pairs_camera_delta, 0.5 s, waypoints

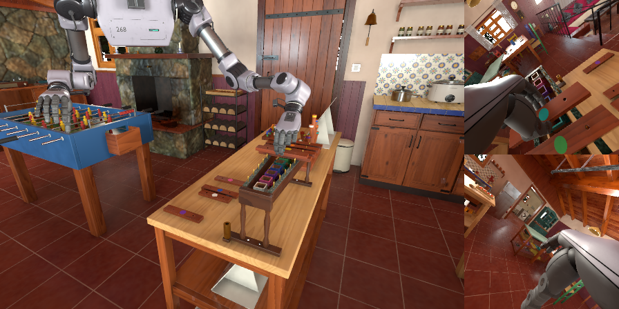R -531 -95 780, 17 98 -11, 41 -17 -89, 96, tips 15 -12 123, 26 105 124, 5 106 125, -16 106 122, -40 102 103. L 179 -18 897, 0 93 38, 46 -33 82, 29, tips 15 -25 124, 22 -69 125, 5 -69 125, -12 -43 56, -28 -40 51. Base. Camera 574, -1 -92 -38

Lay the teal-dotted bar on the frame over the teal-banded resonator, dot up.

R: position x=+0 y=+0 z=+0 thumb thumb_x=+0 thumb_y=+0 thumb_z=+0 ring ring_x=+0 ring_y=+0 ring_z=+0 | L: position x=-1 y=+4 z=+1 rotation rx=-0.4 ry=+0.7 rz=-0.4 grip=-15 thumb thumb_x=+2 thumb_y=-17 thumb_z=-5 index index_x=-1 index_y=+10 index_z=-3 middle middle_x=+0 middle_y=+8 middle_z=-2 ring ring_x=+0 ring_y=+0 ring_z=+0 little little_x=+0 little_y=+1 little_z=+1 | base forward=+0 left=+0 turn_left=+0.0
